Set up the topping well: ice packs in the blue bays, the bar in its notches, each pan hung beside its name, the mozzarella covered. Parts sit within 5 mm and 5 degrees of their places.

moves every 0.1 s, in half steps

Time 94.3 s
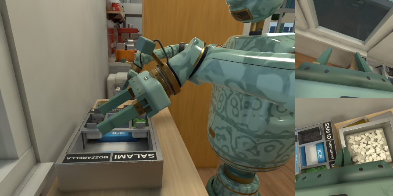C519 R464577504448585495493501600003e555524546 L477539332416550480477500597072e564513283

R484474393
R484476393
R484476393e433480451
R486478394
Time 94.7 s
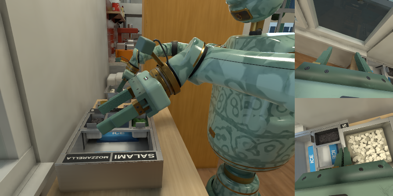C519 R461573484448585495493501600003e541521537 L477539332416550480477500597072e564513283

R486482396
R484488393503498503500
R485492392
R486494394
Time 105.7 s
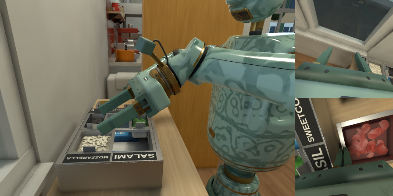C519 R484612503484599497493501600003e548533541 L476539332416550481478500597072e564513282

R498410501
R498392501
R498384500
R498388491
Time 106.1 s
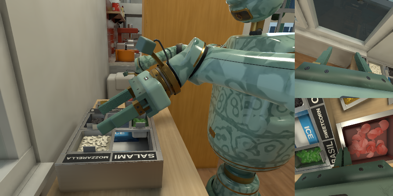C519 R484590502484599498493501600003e551525544 L477539332416550481477500597072e564513282

R497400469e489462493
R499412442e472458481
R501430418
R502450404
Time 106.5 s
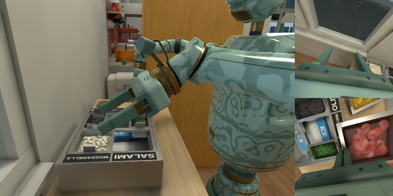C519 R484574488484599498493501600003e546517540 L477539332416550480477500597072e564513282

R504470396
R505486394
R505494392
R505496392
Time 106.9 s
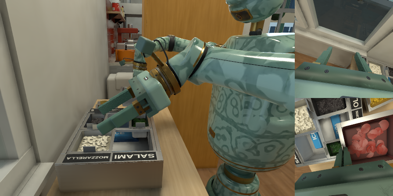C519 R485572465484599498493501600003e533513529 L477539332416550480477500597072e564513282

R507496393
R507494395
R505494394
R505496394
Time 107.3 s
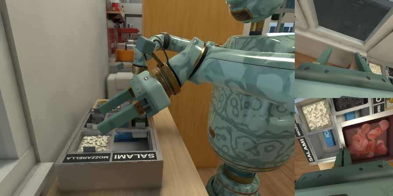C519 R485572441484599498493501600003e521510511 L477539332416550480477500597072e564513282

R507498395502500500500
R507498395
R507500395
R506500397
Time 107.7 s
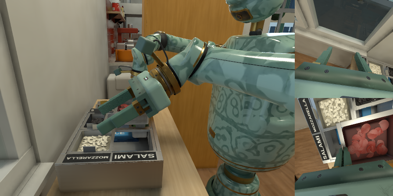C519 R486573420484599498493501600003e514509490 L477539332416550480477500597072e564513282

R505500400
R505500409
R506508423
R504518439501502502500
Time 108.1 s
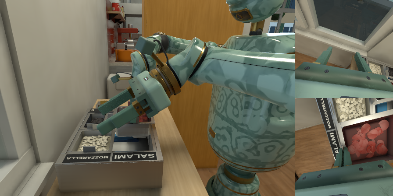C519 R487575398484599498493501600003e513510470 L477539331416550480477500597072e564513282

R502526464
R502530484
R501526496
R500516502
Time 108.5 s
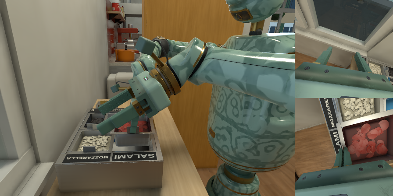C519 R487581394484599497494502600003e513515464 L477539332416550481477500597072e564513282

hold
R501498502
hold
R501496502506500501500
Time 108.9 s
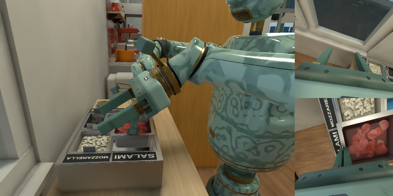C519 R487583394484599497494502600003e513515464 L477539332416550481477500597072e564513282

R501494502
hold
hold
hold
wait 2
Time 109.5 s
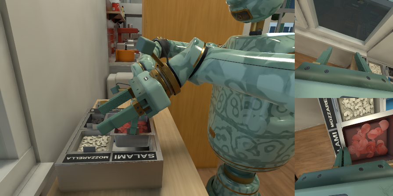C519 R487583394483599498494501600003e513515464 L477539332416550481477500597072e564513282

R501496502504500499500
hold
hold
R507512504504498501500
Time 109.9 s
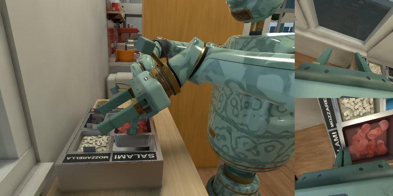C519 R487583394484599499494500600003e513515464 L477539332416550481477500597072e564513282

R513532507
R509544506
R503548505
R504546501
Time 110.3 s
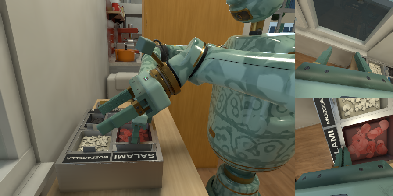C519 R488594395484599499493500600003e512521464 L477539332416550481477500597072e564513282

R504542501
R503532503
R503522503
R504510501
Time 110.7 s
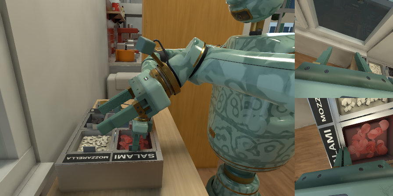C519 R488601395484599499493499600003e512526463 L477539332416550481477500597072e564513282

R508504502
hold
hold
R504504501499500498512
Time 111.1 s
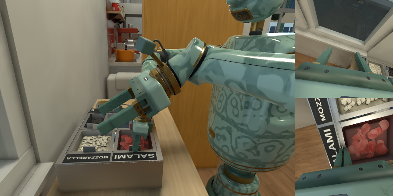C519 R489602395484599499493500600005e512526463 L477539331416550481477500597072e564513282

hold
hold
hold
R503502503502500500500
hold
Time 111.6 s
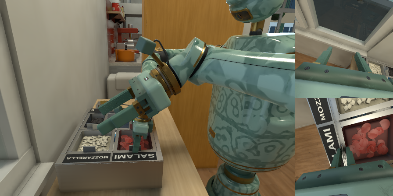C519 R489602395484599499493500600015e512527463 L477539332416550481477500597072e564513282

hold
R502472500
R502444500
R500438500
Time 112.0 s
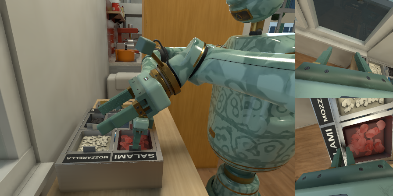C519 R489596395484599499493500600015e512523464 L477539332416550481478500597072e564513282

R500452502
R501474502
R502490500
hold
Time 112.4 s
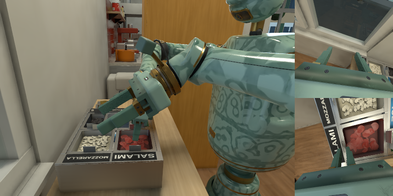C519 R489589395484599499493500600015e512519464 L477539332416550481477500597072e564513282

hold
R500500500
hold
B500497503
B502488512
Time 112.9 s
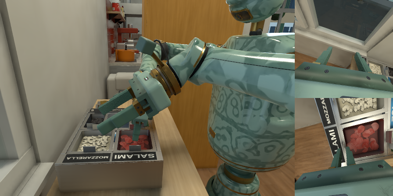C519 R489589395484599499492500600015e512519464 L477539331416550480477500597072e565513283

B504475524
B506463535
B508454545
B510446553
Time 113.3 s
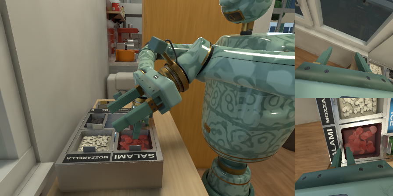C519 R489589399484599498482500598015e504519470 L483539334418550472467500595072e576513294

B511441557
B512440558
B511442556
B510447552
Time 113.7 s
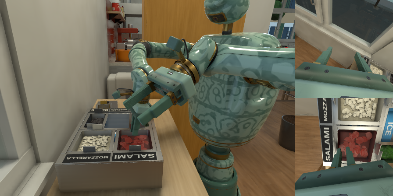C519 R487589405485599495466500594015e490519477 L493539340424550458451500587072e591513317

B508454545
B506464535
B504477523
B502490510
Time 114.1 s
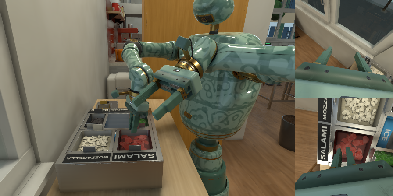C519 R485589408486599493455500590015e481519480 L498539344429550450442500582072e598513331

hold
hold
hold
hold
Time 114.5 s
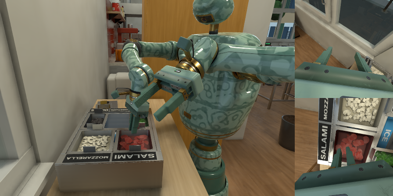C519 R486589407486599493455500589015e480519480 L498539343430550450442500581072e598513332

hold
hold
hold
hold
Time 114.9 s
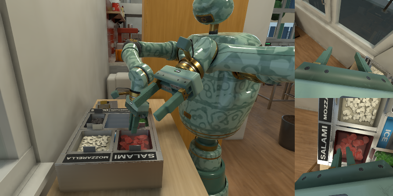C519 R485589407486599493455500589015e480519480 L498539343429550450442500581072e598513332

R486500525
R470502550500502500500
R454504573500504500500
R446504588500506500500
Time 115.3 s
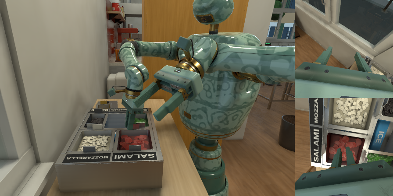C519 R479590417485599493456500590015e476518489 L498539343429550450442500581072e598513332

R445504594500506500500
R444506596500504500503
R446506596502504500500
R446504596502506500500
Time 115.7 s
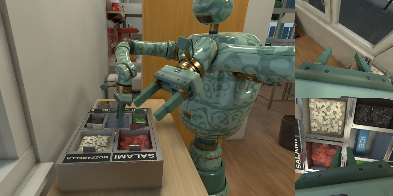C519 R467591438485599493460500591018e470518510 L498539344429550450442500581072e598513332

R448504597502506500500
R450506597502506500500
R452506598
R456504599500506500500
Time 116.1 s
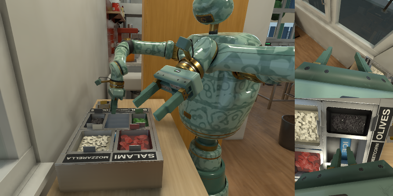C519 R456592459485599494463500593018e470519532 L498539344429550450442500581072e598513332

R458504601500506500500
R458506601502504500500
R459506601502506500500
R459504601502506500503
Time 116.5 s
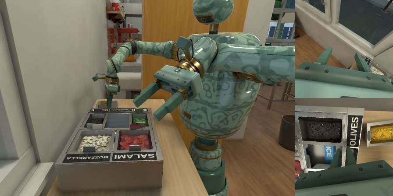C519 R447594482484599494467500594018e476521551 L498539344429550450442500581072e598513332

R461506602502506500500
R463508602
R465512603500504500500
R467514603500506500500
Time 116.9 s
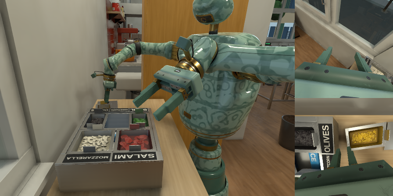C519 R439596504484599495470500595021e484524566 L498539344429550450442500581072e598513332

R470518602502506500500
R472520602502506500500
R474518599
R476518591500504502500
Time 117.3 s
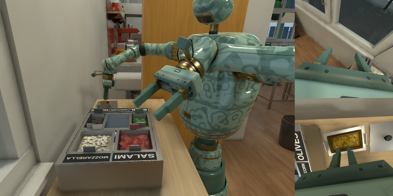C519 R433600526484599495474500597021e492526576 L498539344429550450442500581072e598513332

R479516581500504502500
R483514570502504500500
R487510556
R490508543500502500500
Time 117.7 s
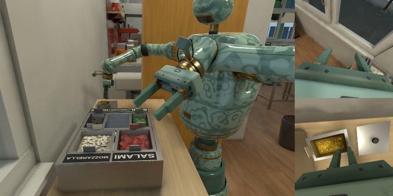C519 R429603542484599496476500597021e496527579 L498539344429550450442500581072e598513332

R493506531
R495504519
R498500510
hold
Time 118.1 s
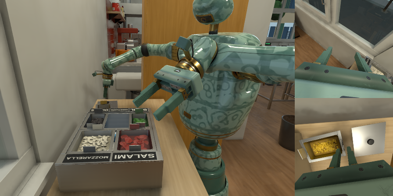C519 R427604547483599496477500597021e497528580 L498539344429550450442500581072e598513332

hold
hold
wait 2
R500500498
hold
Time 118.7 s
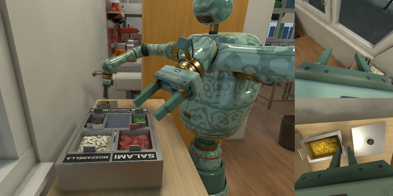C519 R427604547483599496477500597021e497528580 L498539344429550450442500581072e598513332

R500500498
hold
hold
hold
R495516495500502500500e490498491
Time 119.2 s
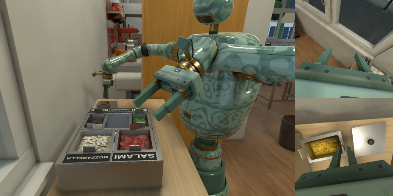C519 R427604547483599496477500597021e497528580 L498539344429550450442500581072e598513332

R490534491e481502483
R490538491500500502500e481508483
R496538493
R499530498
